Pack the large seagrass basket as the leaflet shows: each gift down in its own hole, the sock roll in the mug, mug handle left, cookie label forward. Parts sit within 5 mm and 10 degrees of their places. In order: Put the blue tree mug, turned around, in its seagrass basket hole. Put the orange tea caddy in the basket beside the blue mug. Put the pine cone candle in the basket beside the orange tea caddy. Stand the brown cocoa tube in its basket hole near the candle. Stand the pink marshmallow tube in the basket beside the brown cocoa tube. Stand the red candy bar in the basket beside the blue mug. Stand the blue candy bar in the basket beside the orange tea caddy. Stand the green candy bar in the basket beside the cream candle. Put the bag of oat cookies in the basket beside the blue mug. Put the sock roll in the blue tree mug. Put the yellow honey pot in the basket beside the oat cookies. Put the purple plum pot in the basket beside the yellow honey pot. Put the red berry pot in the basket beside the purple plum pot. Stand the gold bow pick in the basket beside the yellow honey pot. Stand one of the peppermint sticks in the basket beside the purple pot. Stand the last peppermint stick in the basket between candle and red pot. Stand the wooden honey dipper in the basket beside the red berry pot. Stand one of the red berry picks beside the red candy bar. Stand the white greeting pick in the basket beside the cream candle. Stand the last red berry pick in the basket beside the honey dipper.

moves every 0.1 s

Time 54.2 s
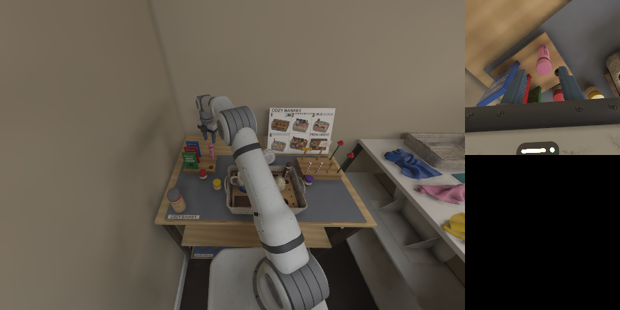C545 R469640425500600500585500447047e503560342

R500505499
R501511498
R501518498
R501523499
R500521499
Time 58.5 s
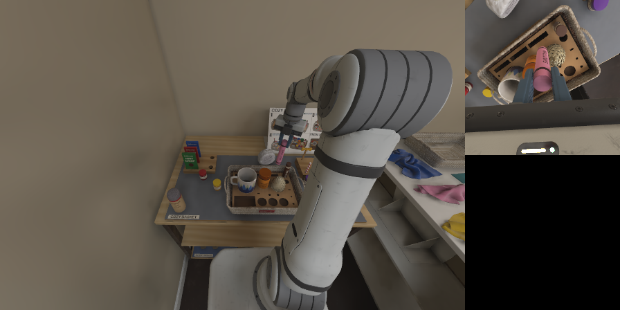C545 R561611378499600501585501447024e541519295

R544497479
R536506483
R521516490
R508526496
R501535500
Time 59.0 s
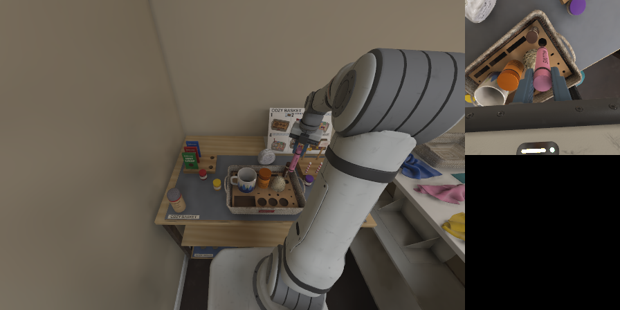C545 R573618372500600500585500447024e546519293

R500540500
R500538500
R500531499
R499524499
R500517500
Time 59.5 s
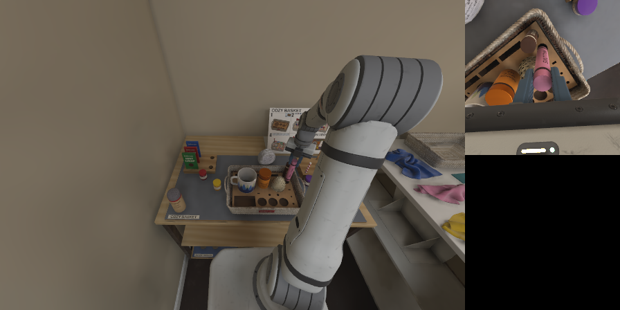C545 R573635372500600500585500447024e548522301

R500509500
hold
hold
hold
R500503500
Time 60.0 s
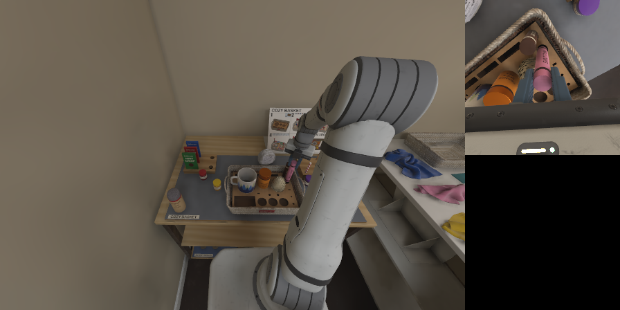C545 R573637372500600500585500447024e549523303

R500506499
R500508499
R500507500
R500507500
R500506500
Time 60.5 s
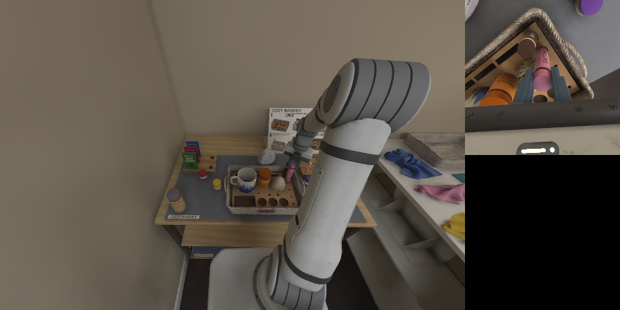C545 R573641372500600500585500447024e549524304

hold
hold
hold
R500504499
R500509500
R500514500
